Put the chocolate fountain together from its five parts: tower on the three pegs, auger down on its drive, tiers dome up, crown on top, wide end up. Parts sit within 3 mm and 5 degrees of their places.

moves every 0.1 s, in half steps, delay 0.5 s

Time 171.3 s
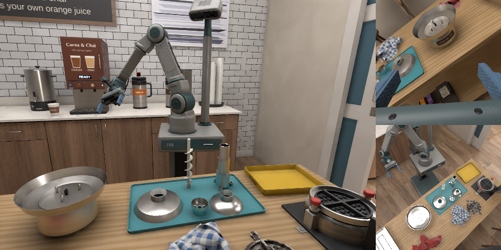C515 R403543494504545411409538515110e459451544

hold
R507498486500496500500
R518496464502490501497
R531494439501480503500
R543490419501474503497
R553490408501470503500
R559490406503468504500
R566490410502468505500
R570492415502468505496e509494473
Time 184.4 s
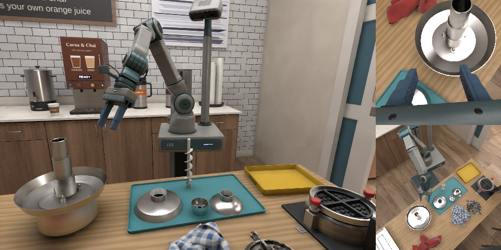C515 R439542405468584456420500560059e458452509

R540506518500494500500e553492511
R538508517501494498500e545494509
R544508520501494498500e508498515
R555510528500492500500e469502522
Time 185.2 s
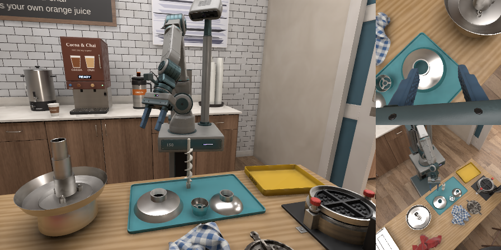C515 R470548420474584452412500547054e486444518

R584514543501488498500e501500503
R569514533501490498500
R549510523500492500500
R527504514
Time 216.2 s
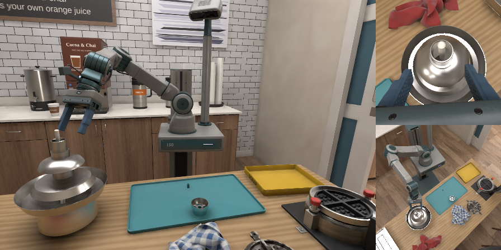C515 R418543396481583448406500535073e417482513

R599556503500490500500e514504451
R600556502500488500500e513508444
R599558503500488500504e514514437
R597558502500488500500e515520431
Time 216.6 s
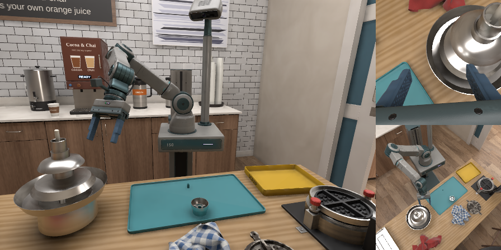C515 R440554397485583447404500528080e420481507

R599556503501490498503e517528428
R599556503501490498500e519534422
R597556502500488500500e522538421
R600558502500488500500e529544416
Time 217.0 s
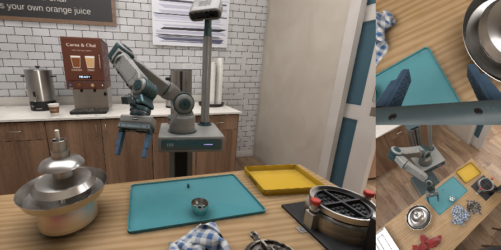C515 R461566398489584446402500519084e423482495

R599558503500490500504e534548416
R595554503500490500500e541548420
R587550501500490500500e541546429
R566540502500492500500e534538446
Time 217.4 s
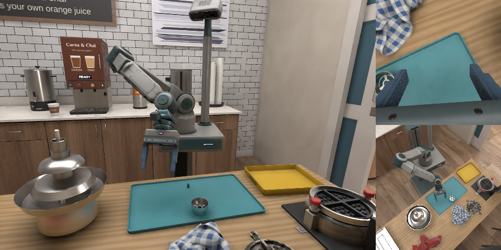C515 R482579399494584446401500512087e427489479

R547526501500494500500e524526465
R523512503
hold
hold
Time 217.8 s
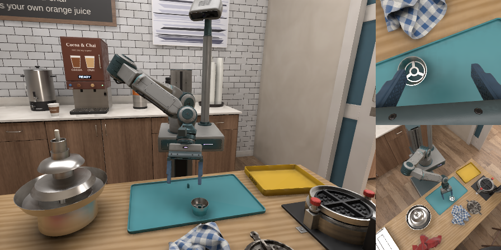C515 R501589399498584445400500505091e433497465

hold
R499514488500500500495
R499530479500500500487
R500542473
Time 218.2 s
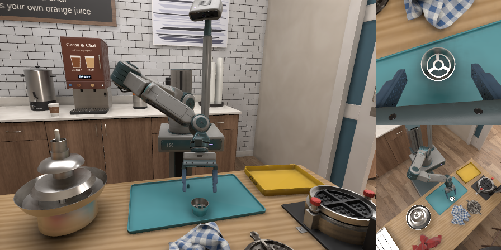C515 R512596400500584445400500500091e439503457

R498542472500500500496
R497534479
R500522487
R499510493
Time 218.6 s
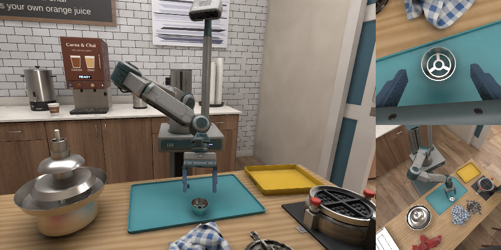C515 R511598398500584445400500500078e439506455

hold
R500500500
R500500500500500500460
R500500500500500500460
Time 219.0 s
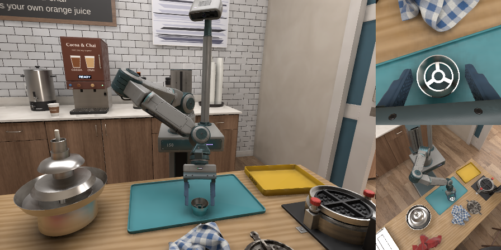C515 R511605394500584446400500500074e440511452

R500500500500500500460
R500500500500500500490
R500500500500500500490
R500500500500500500490
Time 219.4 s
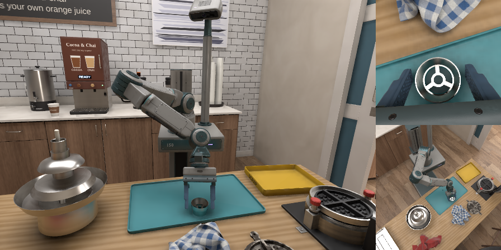C515 R511607393500584445400500500074e441512451

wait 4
R500474500
R498446499e493462519
R489420499e490442533
R476404499e487428547
R461400498500502500500e481424560
R444404496500506500500e477430567
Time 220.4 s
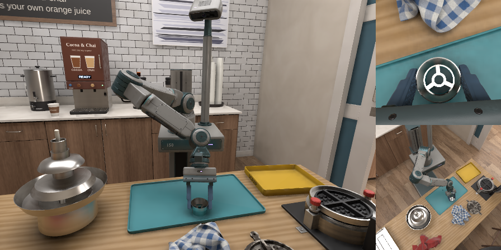C515 R511606393500584446400500500057e441512451

R427416494500510500500e473442571
R414426492500510500500e469454574
R410432492500510500500e470462572
R407436493500510500500e472470569
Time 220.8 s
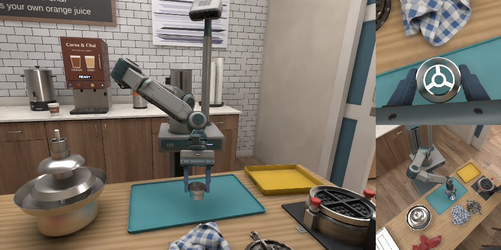C515 R506586392499584445400500501057e438496462

R405438492500512500500e474476565
R405438492500512500500e475482562
R405436492500510500500e480486557
R404436494500510500500e482490554
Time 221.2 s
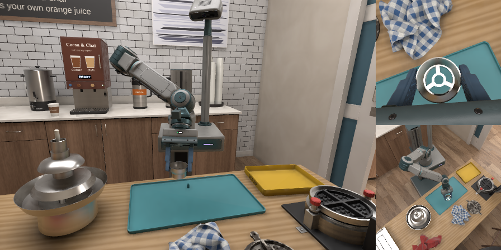C515 R491571391496584445400500507057e433487473

R406436495500510500500e484494546
R407438493500510500500e485498539
R405438492499512502500e486500531
R405438492499512502500
